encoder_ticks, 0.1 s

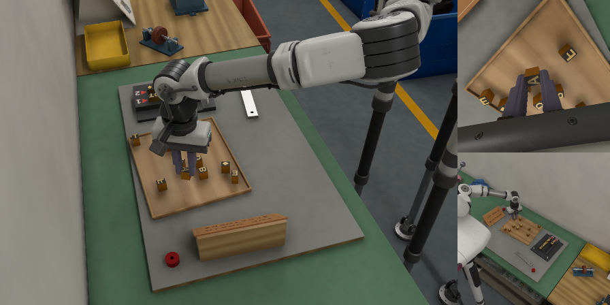R joints -57 110 108 101 72 68 -101, 749 85 79, 1 -1 -100, 90 -44 1, 18. Torso joints 627. Base. Camera 822 780 772, -17 -71 -68, -96 26 -3
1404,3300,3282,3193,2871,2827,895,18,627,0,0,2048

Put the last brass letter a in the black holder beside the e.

1419,3284,3245,3207,2890,2859,917,0,627,0,0,2048
